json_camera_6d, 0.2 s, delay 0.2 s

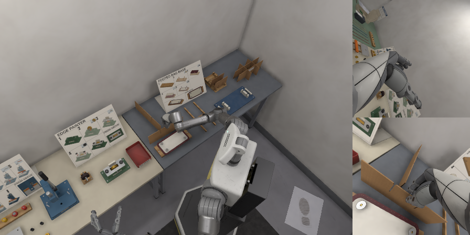R -72 67 1912, 4 63 78, -62 -60 51, 0, tips 17 42 134, 25 58 135, 6 57 135, -11 45 64. L -326 439 1187, -18 -91 37, 98 -14 12, 104, tips 9 10 133, 25 -112 135, 7 -113 135, -11 -113 131. Base. Camera 1735, 4 -54 -84
{"right": {"position": [-0.072, 0.067, 1.912], "rotation": [-0.781, 0.505, -0.369, -0.624, -0.595, 0.506], "gripper": 0.000, "thumb": [0.017, 0.042, 0.134], "index": [0.025, 0.058, 0.135], "middle": [0.006, 0.057, 0.135], "ring": [-0.011, 0.045, 0.064]}, "left": {"position": [-0.326, 0.439, 1.187], "rotation": [0.055, -0.389, -0.920, 0.982, -0.144, 0.120], "gripper": 0.104, "thumb": [0.009, 0.010, 0.133], "index": [0.025, -0.112, 0.135], "middle": [0.007, -0.113, 0.135], "ring": [-0.011, -0.113, 0.131]}, "base": [0.000, 0.000, 0.000]}

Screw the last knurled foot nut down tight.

{"right": {"position": [-0.066, 0.074, 1.908], "rotation": [-0.780, 0.504, -0.370, -0.624, -0.662, 0.415], "gripper": 0.000, "thumb": [0.017, 0.048, 0.132], "index": [0.025, 0.055, 0.135], "middle": [0.006, 0.054, 0.134], "ring": [-0.011, 0.045, 0.064]}, "left": {"position": [-0.326, 0.438, 1.187], "rotation": [0.056, -0.390, -0.919, 0.982, -0.144, 0.121], "gripper": 0.104, "thumb": [0.009, 0.010, 0.133], "index": [0.025, -0.112, 0.135], "middle": [0.007, -0.113, 0.135], "ring": [-0.011, -0.113, 0.131]}, "base": [0.000, 0.000, 0.000]}
